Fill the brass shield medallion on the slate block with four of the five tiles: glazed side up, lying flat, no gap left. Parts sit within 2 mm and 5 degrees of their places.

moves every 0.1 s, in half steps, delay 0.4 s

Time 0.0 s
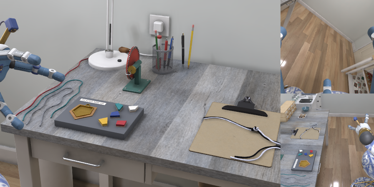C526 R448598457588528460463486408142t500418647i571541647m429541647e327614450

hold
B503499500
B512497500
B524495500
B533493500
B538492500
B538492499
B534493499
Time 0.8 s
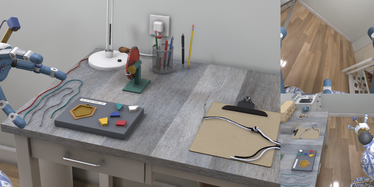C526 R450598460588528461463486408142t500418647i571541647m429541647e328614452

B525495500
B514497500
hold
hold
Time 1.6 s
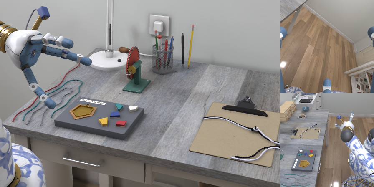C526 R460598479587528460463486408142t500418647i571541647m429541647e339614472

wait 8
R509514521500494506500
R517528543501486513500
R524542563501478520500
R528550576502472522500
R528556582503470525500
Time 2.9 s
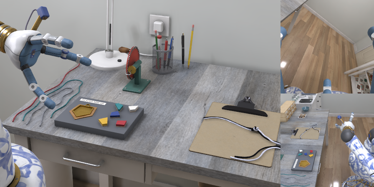C526 R461599480588529462465485408142t500418647i571541647m429541647e339613472

R523556582505470526500
R521554584505470526500
R517552582506470524500
R515550581507470524500
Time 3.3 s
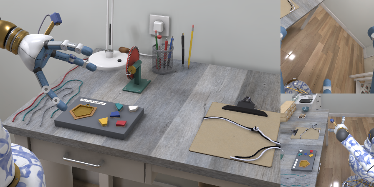C526 R467610496587543477484481403142t500418647i571541647m429541647e340600477

R512548578509470525500
R508546576509468525500
R506544576509468525500
R503540574509470525500
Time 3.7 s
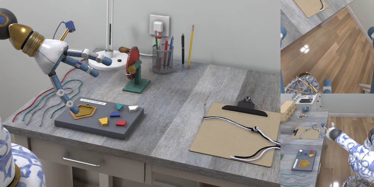C526 R470622514581558496507484402142t500418647i571541647m429541647e346581483

R502538572510470523500
R499534568510470523500
R498530564512470524500
R496524559513472522500
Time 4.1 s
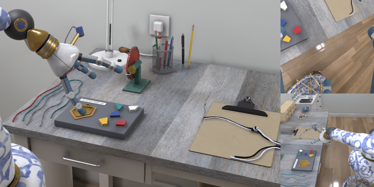C526 R471631528570570513527491404142t500418647i571541647m429541647e356563487

R496518554512474520500
R494512547510476519500
R494506543510478517500
R495500541513478516500
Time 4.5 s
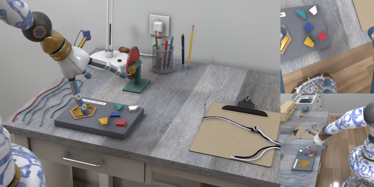C526 R470639543553579530547503412142t500418647i571541647m429541647e382540489

R494498536511480515500
R496496531510482513500
R496498522509486510500
R497496514505490509500
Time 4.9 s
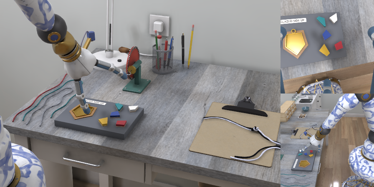C526 R468644554535583545561517422142t500418647i571541647m429541647e422527483

R497496507502494505500
hold
hold
hold
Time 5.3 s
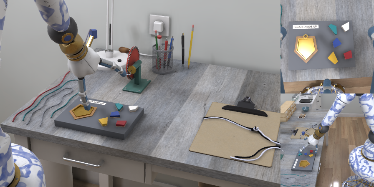C526 R467643559524582552566525430142t500418647i571541647m429541647e436527479

R500502500t500502500i499499500m501499500
Rt500507500i494497500m506497500
R501502498499502502500t500512500i490494500m510494500
R501502498497502503500t500511500i490495500m510495500
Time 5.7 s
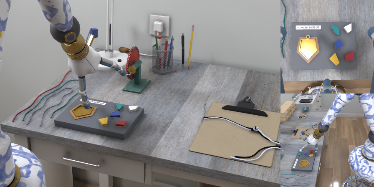C526 R466643559523582552567526430142t500418647i571541647m429541647e437527479

R503504499495504502500t500509500i491495500m509495500
R501506498495504502500t500506500i491495500m509495500
R501508498495504502500t500505500i491494500m509494500
R503508499492504503500t500505500i491494500m509495500
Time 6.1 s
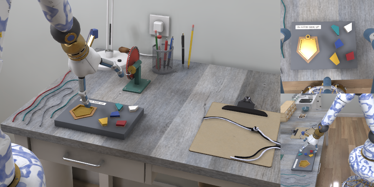C526 R467643559522583552566526430129t500427647i563536647m437536647e437527479

R503510499492506503500t500506500i491495500m509495500
R501510498492506503500t500507500i491495500m509495500
R503510497491506505500t500508500i490495500m510494500
R503512499491508505500t500508500i490494497m510494497
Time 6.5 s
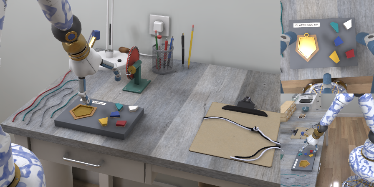C526 R467645559522585548564525427107t500436647i552530647m448530647e433527482

R503514497490508504500t500508500i490494493m510494493
R503512497490508504500t500508500i490494489m510494489
R503514497490508504500t500509498i490494488m510494488
R503514497489508506500t500511493i490494492m510494492
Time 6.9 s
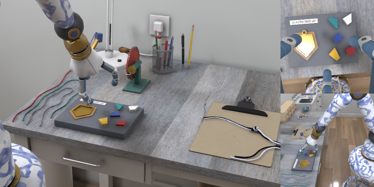C526 R468648558521589541559522422082t500446647i540523647m460523647e425530488

R503516497489508506500t500512489i491495496m509495496
R503516497491508507500t500512488i492496499m508496499e496516520
R503516497491508507500t500511492e498516521
R503514497488508508500t500509496e497518523
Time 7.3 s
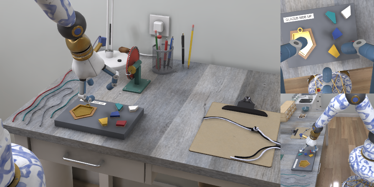C526 R468650557520592533554518418057t500455646i528516635m472516635e421532492

R503514497488510508500t500507499m501499500
R504516495491510507500t500505500
R504516495491508507500t500502501
R505516498491508507500t500503500
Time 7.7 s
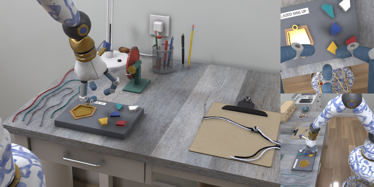C526 R469654556517595525548514413034t500470633i520512633m480512633e419536497

R503516497491508507500
R503516497491508507500
R503516497491508507500
R503516497493506508500
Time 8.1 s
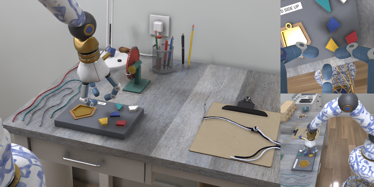C526 R470657555513598516541510409030t500476633i519511633m481511633e419540502

R503514497493506508500
R503514497493506508500
R503514499493506506500
R503514497495506507500
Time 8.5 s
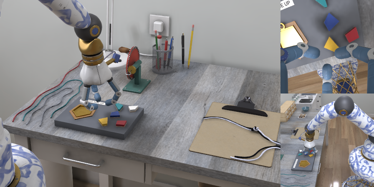C526 R470661554508599509535505406028t500478633i519511633m481511633e420545507

R503512497496504505500
R503512499496504505500
R502512501497504503500
R503512499497504503500
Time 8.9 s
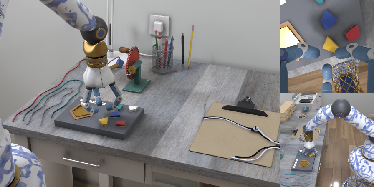C526 R471664554503600503530502405028t500478633i519511633m481511633e422549510

R501510498
R500508500499500502500
R500506500
R500506500
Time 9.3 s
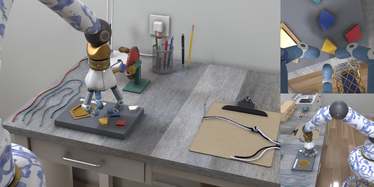C526 R471667553501600500528500404028t500478633i519511633m481511633e424551512

R500506500
hold
R501502498
hold
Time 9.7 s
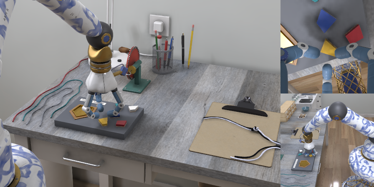C526 R471668553500600500528500404028t500478633i519511633m481511633e425552513

R500500500
hold
hold
R504508501
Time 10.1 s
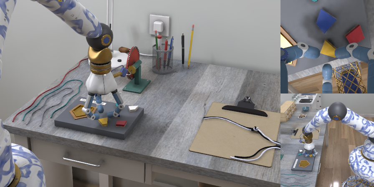C526 R471669553500600500528500404028t500478633i519511633m481511633e425553513

R506516502497502501500
R504518501
R500514500
R501510498
R500506500
R500504500
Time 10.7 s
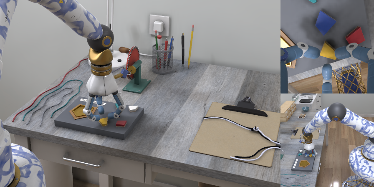C526 R472671554500600499527499404028t500478633i519511633m481511633e426555514

hold
hold
Rt500502500i498498500m503498500
Rt500505500i496497500m504497500
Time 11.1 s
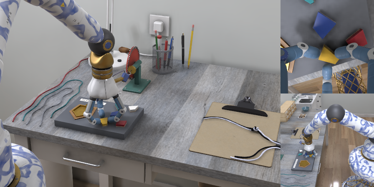C526 R472673553500600499527499404028t500478633i519511633m481511633e426556515

Ri496497500m505497500
Rt500504500i495497500m505497500
Rt500501500i499500500m501500500
Rt500501498i497498497m503498497
Rt500502497i495498496m505498496
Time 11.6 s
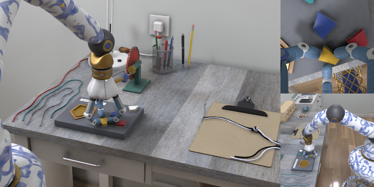C526 R472673553500600499527499404022t500481633i517510633m483509633e426556515

hold
Ri496498498
Rt500502499
hold
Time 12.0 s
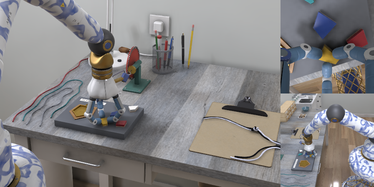C526 R472673553500600499527499404020t500482633i516509633m484509634e426556515

R500498500
R500494500
R500490500
R500484500
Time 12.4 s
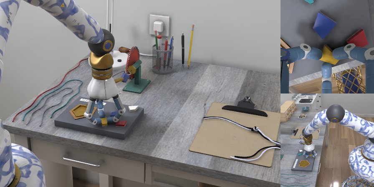C526 R472673553500600499527499404020t500482632i516509633m484508633e426556515

R500480500500496500500
R497484503500484500500
R493490506500468500500
R489494513500444500500
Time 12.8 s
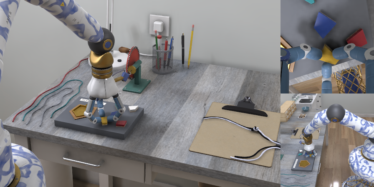C526 R472672553500600499527499404020t500482632i516509633m484508633e426555515

R486494518500424500500i495497497m505500498
R484494519500416500500
R484494519500416500500
R484494519500418500500
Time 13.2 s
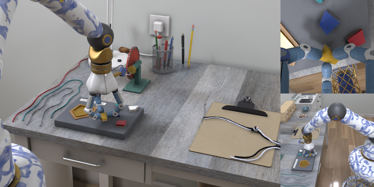C526 R471669554500600499538499407020t500482632i516509633m484508633e426553513

R484496519500416500500
R484498517500416500500
R484500519502416501500
R486500520501416503500
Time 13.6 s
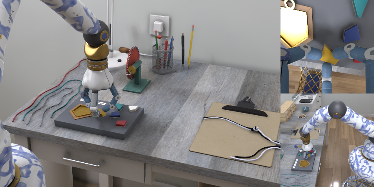C526 R468668559500600499587499450020t500482632i516509633m484508633e429552511

R484500519500414500500
R484502519500416500500t500501500
R484504519500416500500
R486504520500416500500
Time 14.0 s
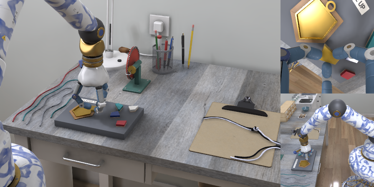C526 R465668562500600499600500502020t500482632i516509633m484508633e431551511

R484504517500420500500i495497496
R488504515502432501500
R491504512502446501500
R493502506500466500500
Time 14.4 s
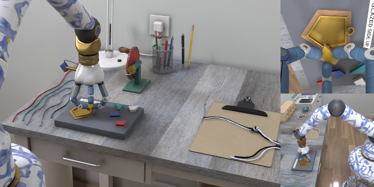C526 R461668566500600499579501561020t500482633i517509633m484508633e435553511

R496500505500482500500
R499500502500492500500i495499498
Rt500501500m504500498
hold
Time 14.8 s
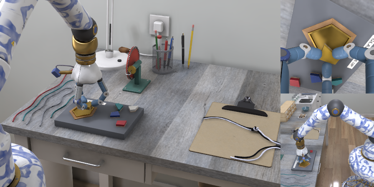C526 R458669570500600499536501593020t500481633i517508632m484508633e438554511

hold
R500504500
R500508500
R500510500
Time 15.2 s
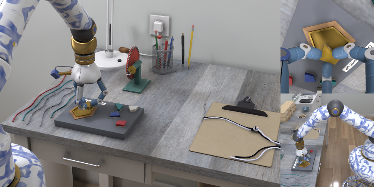C526 R458669570500600499531501595020t500482633i517508633m484509633e439554511

R500508500
R500506500
R500506500
R500506500
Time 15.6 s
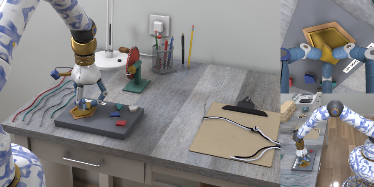C526 R458670570500600499531501595020t500482633i517508633m484509633e439555512

R502506501
R502504501
R502504501
R500502500i495499498
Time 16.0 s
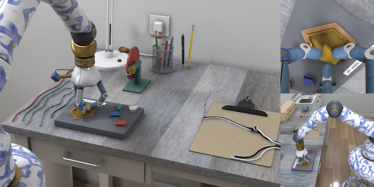C526 R458672570500600499531501595020t500482633i517508633m484509633e439556512

hold
Rt500500499
hold
Ri496499498m503499498
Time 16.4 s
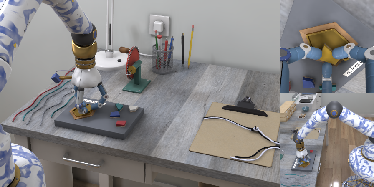C526 R458673571500600499531501595020t500482633i517508633m484509633e439557513

Rt500500501i499500499m501500499
Rt500500501i501500500m499500500
Rt500499500i502501500m499501500
Rt500497500m498501500
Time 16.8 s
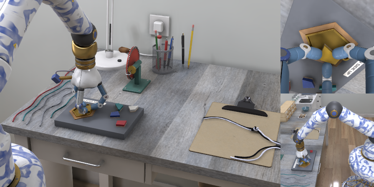C526 R458673570500600499531501595021t500482632i516508633m484509633e439557513

Ri502502500m497502500
hold
Rm499501500
hold
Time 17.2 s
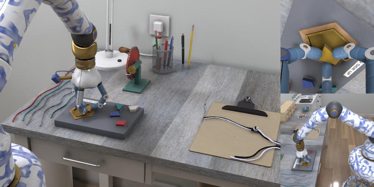C526 R458673570500600499531501595022t500481633i517509633m483509633e439557513

hold
R500496500
R500492500
R500488500
R503484499500498500500i499500500m501500500
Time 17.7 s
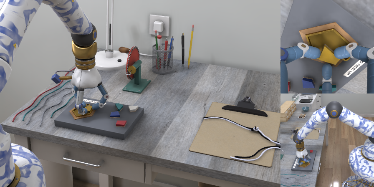C526 R458673570500600499531501595027t500479633i519510633m481511633e439557513

R515486500500484500500
R532488502500466500500
R554490504500444500500
R571490507500426500500
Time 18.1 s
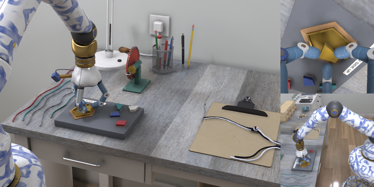C526 R458671570500600499531501595027t500479633i519511633m481511633e439555512

R579492506500416500500
R581496507501414498500
R582500505501414498500
R579504506500416500500
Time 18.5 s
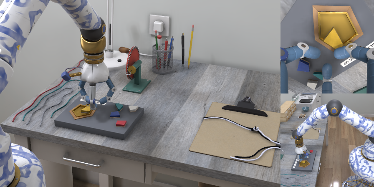C526 R469669571500600499492501600026t500478633i518510633m482511633e447557510

R567506505500428500500
R550506505501444498500
R529504503501466498500
R516502502500482500500
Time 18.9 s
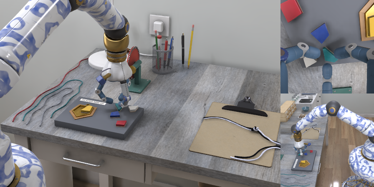C526 R484668573500600499441501581026t500478633i518510633m482511633e457563508

R509502499500492500500
R503500499
hold
hold
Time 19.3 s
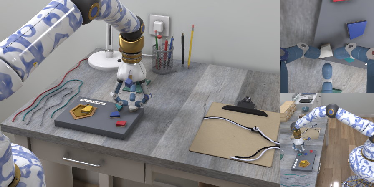C526 R493670574500600499416501554026t500478633i518510633m482511633e465570507

R497506501
R497512503502498501500
R499514502
R500512500
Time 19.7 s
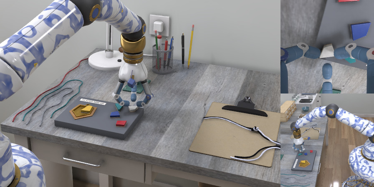C526 R494670574500600499415501553026t500478633i518510633m482511633e465570507

R500510500
R500508500
R500504500
hold
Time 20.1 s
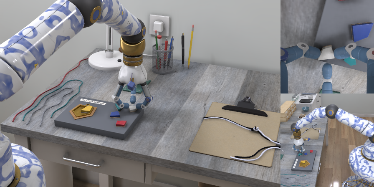C526 R493672574500600499415500553026t500478633i518510633m482511633e465572508

Rt500503500i498499500m503498500
Rt500505500i496498500m504497500
Rt500505500i496497500m505497500
Rt500505500i496497500m505497500
Rt500499500i499500500m502499500
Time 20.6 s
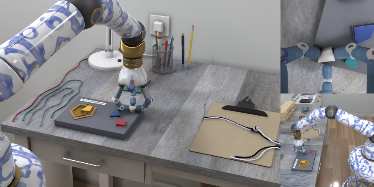C526 R493673574500600500415500553026t500478633i518510633m482511633e465572508

Rt500501498i497498498m503498498
Ri496498497m504498497
Rt500502498i497498497m503499497
Rm502499498
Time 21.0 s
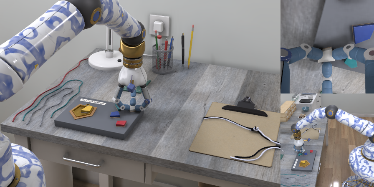C526 R493673574500600500415500553018t500483633i515509633m485508634e465572508

Ri498498498
hold
hold
R500494500
